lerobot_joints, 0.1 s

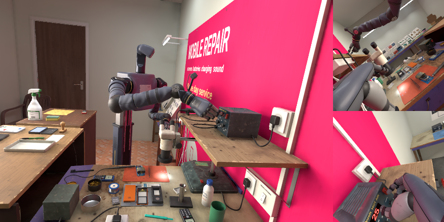R joints 74 42 -57 79 47 -46 105, 778 -223 463, 57 70 -42, 75 -66 -8, 18, tips 15 24 124, 15 70 125, 6 44 74, -10 40 66, -22 39 59. L joints -26 17 -24 133 51 -40 -48, 308 -17 169, 32 -53 -79, -41 67 -62, 96, tips 15 12 123, 21 -106 124, 4 -106 125, -13 -107 122, -28 -104 102. Torso joints 763. Base. Camera 1062 -1046 630, -56 80 -21, 80 59 9
{"right_j1.pos": 74.0, "right_j2.pos": 41.5, "right_j3.pos": -56.5, "right_j4.pos": 78.8, "right_j5.pos": 46.8, "right_j6.pos": -46.5, "right_j7.pos": 105.0, "right_grip.pos": 19, "right_thumb_x.pos": 15.4, "right_thumb_y.pos": 23.6, "right_thumb_z.pos": 124.3, "right_index_x.pos": 15.3, "right_index_y.pos": 70.4, "right_index_z.pos": 124.9, "right_middle_x.pos": 6.2, "right_middle_y.pos": 43.5, "right_middle_z.pos": 73.6, "right_ring_x.pos": -10.2, "right_ring_y.pos": 40.0, "right_ring_z.pos": 65.8, "right_little_x.pos": -21.7, "right_little_y.pos": 39.4, "right_little_z.pos": 59.4, "left_j1.pos": -25.6, "left_j2.pos": 16.7, "left_j3.pos": -23.6, "left_j4.pos": 132.9, "left_j5.pos": 51.3, "left_j6.pos": -40.4, "left_j7.pos": -48.1, "left_grip.pos": 100, "left_thumb_x.pos": 15.0, "left_thumb_y.pos": 12.0, "left_thumb_z.pos": 123.1, "left_index_x.pos": 21.1, "left_index_y.pos": -105.7, "left_index_z.pos": 124.2, "left_middle_x.pos": 4.0, "left_middle_y.pos": -106.2, "left_middle_z.pos": 125.3, "left_ring_x.pos": -12.6, "left_ring_y.pos": -106.9, "left_ring_z.pos": 121.5, "left_little_x.pos": -28.2, "left_little_y.pos": -104.4, "left_little_z.pos": 102.2, "t1.pos": 763.4, "forward.pos": 0.0, "left.pos": 0.0, "turn_left.pos": 0.0}

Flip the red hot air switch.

{"right_j1.pos": 71.9, "right_j2.pos": 44.0, "right_j3.pos": -56.6, "right_j4.pos": 83.6, "right_j5.pos": 41.4, "right_j6.pos": -45.7, "right_j7.pos": 106.7, "right_grip.pos": 22, "right_thumb_x.pos": 15.4, "right_thumb_y.pos": 21.7, "right_thumb_z.pos": 124.5, "right_index_x.pos": 15.1, "right_index_y.pos": 74.1, "right_index_z.pos": 125.7, "right_middle_x.pos": 6.1, "right_middle_y.pos": 43.5, "right_middle_z.pos": 73.8, "right_ring_x.pos": -10.3, "right_ring_y.pos": 40.1, "right_ring_z.pos": 66.2, "right_little_x.pos": -21.4, "right_little_y.pos": 39.4, "right_little_z.pos": 59.8, "left_j1.pos": -25.6, "left_j2.pos": 16.9, "left_j3.pos": -23.5, "left_j4.pos": 132.9, "left_j5.pos": 51.6, "left_j6.pos": -40.3, "left_j7.pos": -48.2, "left_grip.pos": 100, "left_thumb_x.pos": 15.0, "left_thumb_y.pos": 12.0, "left_thumb_z.pos": 123.1, "left_index_x.pos": 21.1, "left_index_y.pos": -105.6, "left_index_z.pos": 124.2, "left_middle_x.pos": 4.0, "left_middle_y.pos": -106.2, "left_middle_z.pos": 125.3, "left_ring_x.pos": -12.6, "left_ring_y.pos": -106.9, "left_ring_z.pos": 121.5, "left_little_x.pos": -28.2, "left_little_y.pos": -104.4, "left_little_z.pos": 102.2, "t1.pos": 763.4, "forward.pos": 0.0, "left.pos": 0.0, "turn_left.pos": 0.0}
